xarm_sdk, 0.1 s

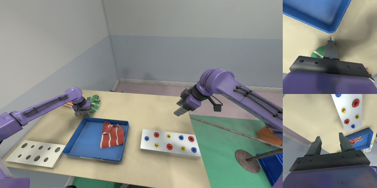R 436 -171 1009, 13 32 -94, -92 39 0, 58. L 500 411 814, 0 0 -100, -18 98 0, 0. Base. Head 3 44. Camera 131 4 1397, 72 4 -69, 5 -100 0
right.set_servo_cartesian([436.3, -171.0, 1009.4, 179.9, 20.0, -113.2])
right.set_gripper_position(528)
left.set_servo_cartesian([499.9, 411.1, 813.7, 179.8, 0.2, -169.7])
left.set_gripper_position(0)
base.move(0.0, 0.0, 0.0)
head.move(3.1, 44.0)

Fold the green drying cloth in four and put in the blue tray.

right.set_servo_cartesian([437.0, -170.4, 1009.3, 179.8, 19.9, -113.2])
left.set_servo_cartesian([499.9, 412.0, 810.5, 179.7, 0.1, -169.5])
left.set_gripper_position(7)
base.move(0.1, 0.0, 0.0)
